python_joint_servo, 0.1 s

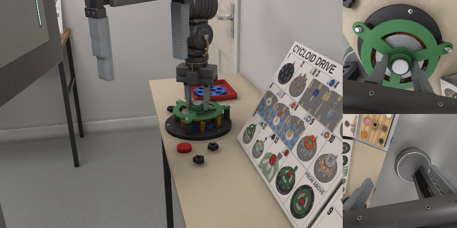R joints 145 28 -122 129 -57 35 -131, 394 -203 378, 0 0 -100, -66 -76 0, 110. L joints 94 61 -121 113 -64 -8 33, 419 422 69, 0 0 -100, 96 -28 0, 43. Torso joints 793. Base. Camera 491 -701 511, -12 91 -38, 99 11 -5
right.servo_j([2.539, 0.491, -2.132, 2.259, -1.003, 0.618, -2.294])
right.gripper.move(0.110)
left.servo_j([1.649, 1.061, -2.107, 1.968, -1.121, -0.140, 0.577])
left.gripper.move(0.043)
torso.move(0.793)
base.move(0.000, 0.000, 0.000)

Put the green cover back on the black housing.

left.servo_j([1.641, 1.059, -2.108, 1.965, -1.114, -0.146, 0.575])
left.gripper.move(0.033)
